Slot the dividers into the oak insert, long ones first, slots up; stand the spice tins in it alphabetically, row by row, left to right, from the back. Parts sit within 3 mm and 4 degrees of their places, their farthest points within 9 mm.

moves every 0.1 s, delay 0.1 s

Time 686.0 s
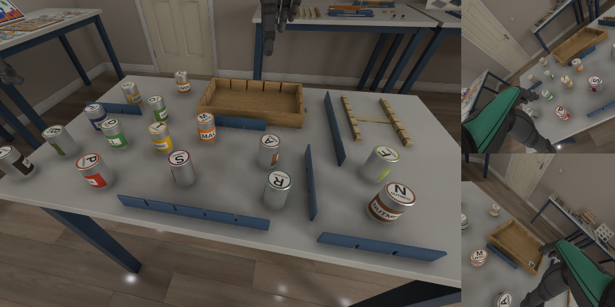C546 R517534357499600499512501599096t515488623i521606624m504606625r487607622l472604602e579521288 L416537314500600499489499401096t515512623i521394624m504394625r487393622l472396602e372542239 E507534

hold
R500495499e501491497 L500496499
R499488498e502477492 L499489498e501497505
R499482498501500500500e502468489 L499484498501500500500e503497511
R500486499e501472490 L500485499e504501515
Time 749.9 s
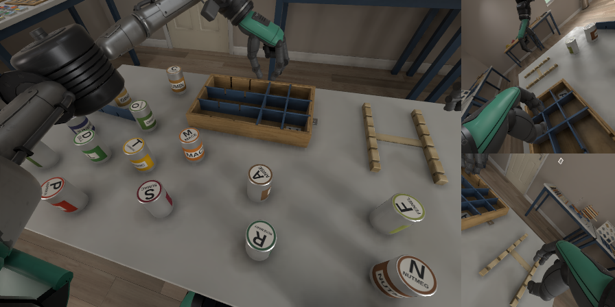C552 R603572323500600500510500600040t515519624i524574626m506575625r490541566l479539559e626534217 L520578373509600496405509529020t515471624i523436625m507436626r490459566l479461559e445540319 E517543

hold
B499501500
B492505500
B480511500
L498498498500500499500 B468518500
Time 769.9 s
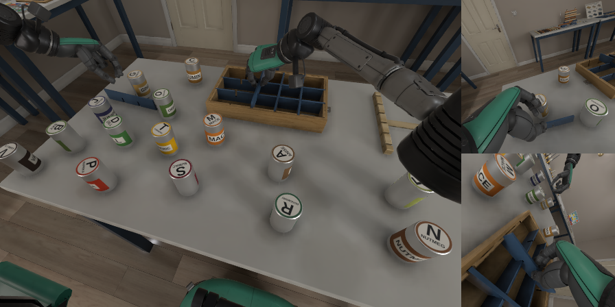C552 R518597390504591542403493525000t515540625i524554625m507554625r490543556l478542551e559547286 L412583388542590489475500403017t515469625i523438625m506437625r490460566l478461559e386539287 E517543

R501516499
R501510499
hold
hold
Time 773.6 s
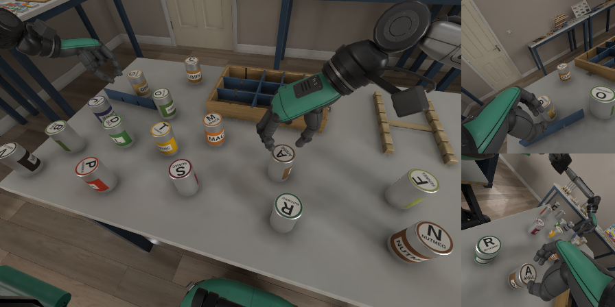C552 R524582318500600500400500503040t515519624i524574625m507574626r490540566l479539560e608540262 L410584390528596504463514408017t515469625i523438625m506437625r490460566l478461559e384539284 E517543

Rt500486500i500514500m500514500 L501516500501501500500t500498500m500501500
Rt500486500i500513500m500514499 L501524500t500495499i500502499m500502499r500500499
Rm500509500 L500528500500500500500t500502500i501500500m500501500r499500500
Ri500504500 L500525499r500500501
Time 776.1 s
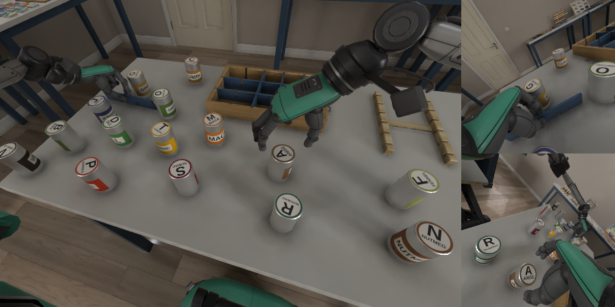C552 R524582318500600499400500503074t515502624i524591625m507592626r490540566l479539560e608540262 L410603390528596504463515408001t515462624i524446626m506446625r490460562l479461556e385543285 E517543

L500498500t501490497i499506498m500505497r500500497l500500498
L500491500t501484494i498508497m500508496r500499497l500500498
L500481500t502482493i498509496m499509495
L501469499t502481493r500499498l500499498
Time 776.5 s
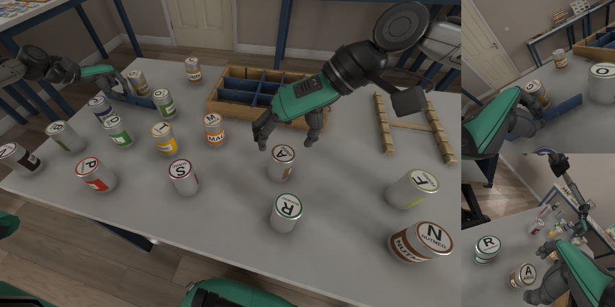C552 R524582318500600499400500503074t515502624i524591625m507592626r490540566l479539560e608540262 L410600390528596504463514408000t515462624i523446625m507447625r490460559l479460553e385542285 E517543

L501461499r500499498
L503465499500498500500l500499499
L507473500500496500500
L515480500499492500500t501482493r499499499l500499499
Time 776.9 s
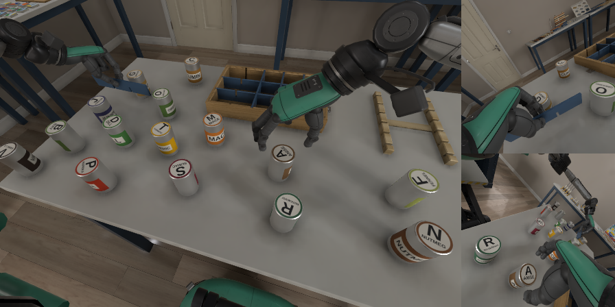C552 R524582318500600499400500503074t515502624i524591625m507592626r490540566l479539560e608540262 L411586390528596505465515408000t515461624i523446625m506447625r490459557l479459551e383539283 E517543

L523482500499489500500
L526487500499487500500
L527491500499487500500
L530497500498485500500
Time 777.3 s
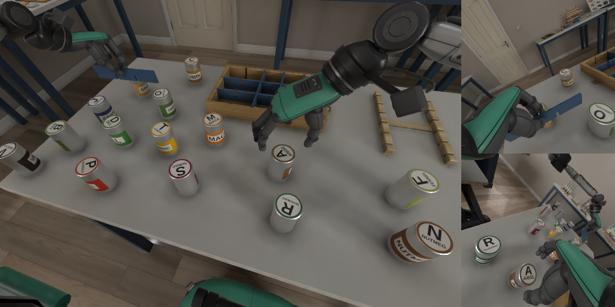C552 R524582318500600499400500503074t515502624i524591625m507592626r490540566l479539560e608540262 L420580390527596508480513403000t515461624i523446625m506447625r490458556l478458551e383538281 E517543

L533499500498483500500
L536499500498482500500e506498511
L537499500498481500500
L537499501498481500500
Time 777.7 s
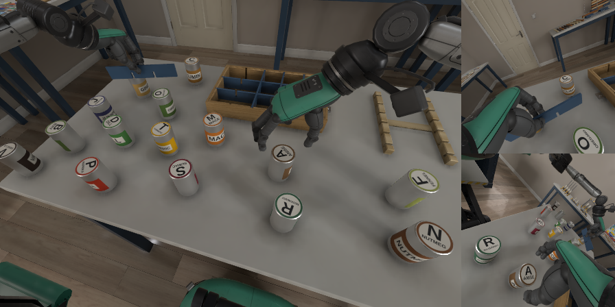C552 R524582318500600499400500503074t515502624i524591625m507592626r490540566l479539560e608540262 L435579390524596511504511401000t515461624i523446625m506447625r490458556l478458551e385538286 E517543

L536500501498481499500
L535499501499480499500
L536499500499480499500
L537499500498481499500
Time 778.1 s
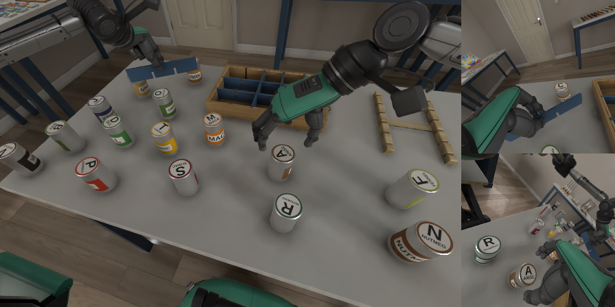C552 R524582318500600499400500503074t515502624i524591625m507592626r490540566l479539560e608540262 L450579391521597516532508406000t515461624i523446625m506447625r490458556l478458551e393539296 E517543

L537500501498482499500
L536500501498481500500
L536500500499481500500
L537501500499481499500e541500525
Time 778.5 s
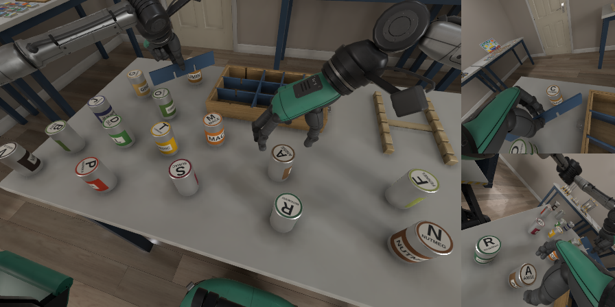C552 R524582318500600499400500503074t515502624i524591625m507592626r490540566l479539560e608540262 L465579391517597519557506418000t515461624i523446625m506447625r490458556l478458551e408541308 E517543

L537503500499482498500e544500523
L537505501498482499500e547501520
L536508500498481499500e549503517
L536509501499481499500e551503513
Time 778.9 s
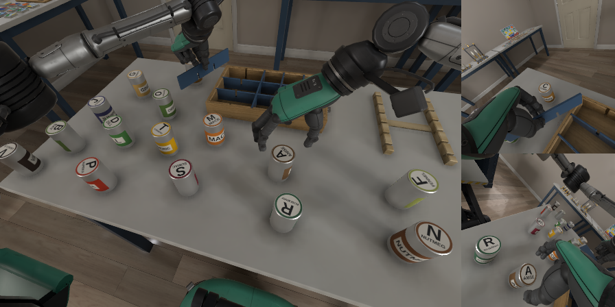C552 R524583318500600499400500503074t515502624i524591625m507592626r490540566l479539560e608540262 L481581392513597521577503437000t515461624i523446625m506447625r490458556l478458551e427542316 E517543

L536509501499482498500e552504509
L536508501499482498500t501482493i499508497r500499500e554502505
L533508500500483499500e553502501
L526506500500487499500e544500499
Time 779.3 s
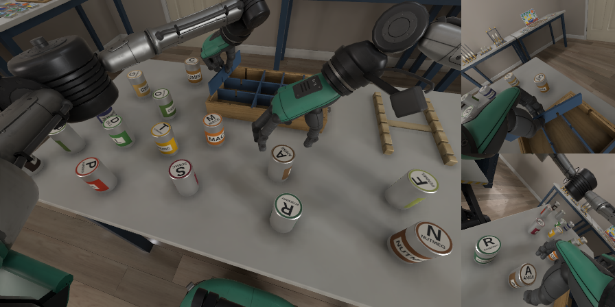C552 R524583318500600499400500503074t515502624i524591625m507592626r490540566l479539560e608540262 L496585392510597522592500460000t515461624i524446625m506447625r490457556l478458551e450543319 E517543

L518505500500491499500e531499497
L508502500
L502500499
hold
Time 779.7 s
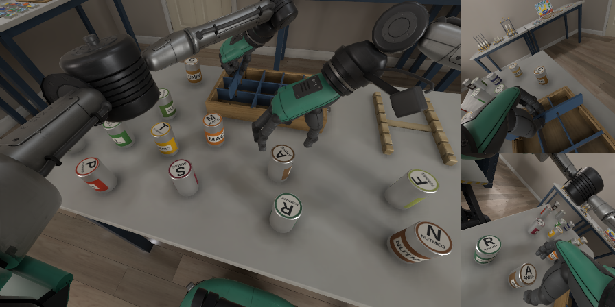C552 R524583318500600499400500503074t515502624i524591625m507592626r490540566l479539560e607540262 L502587392508597523596500470000t515461624i524446625m506447625r490457556l478458551e458543318 E517543

L500500500500500500500
hold
L500499500
hold
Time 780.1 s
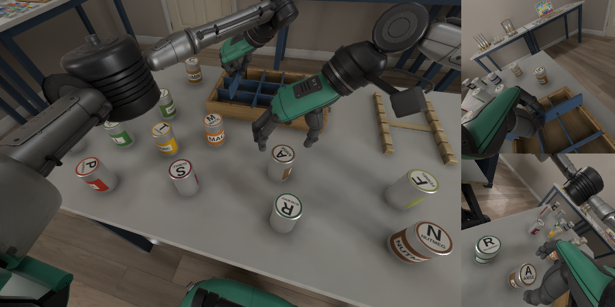C552 R524583318500600499400500503074t515502624i524591625m507592626r490540566l479539560e607540262 L503587392508597524595500470000t515461624i524446625m506447625r490457556l478458551e458543318 E517543

hold
hold
L499499500
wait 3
L500502499501499502500
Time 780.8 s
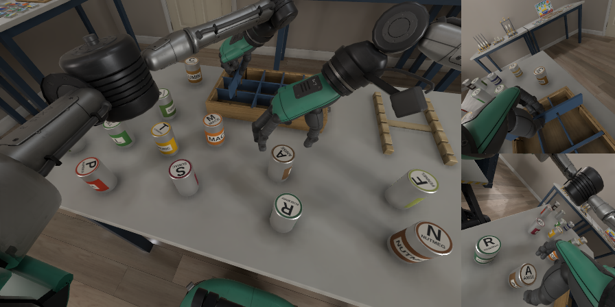C552 R524583318500600499400500503074t515502624i524591625m507592626r490540566l479539560e608540262 L502587392508597524595500470000t515461624i524446625m506447625r490457556l478458551e458543318 E517543

L500506499502499504500
L500508499502500505500
L500508499501500505500
L499508498
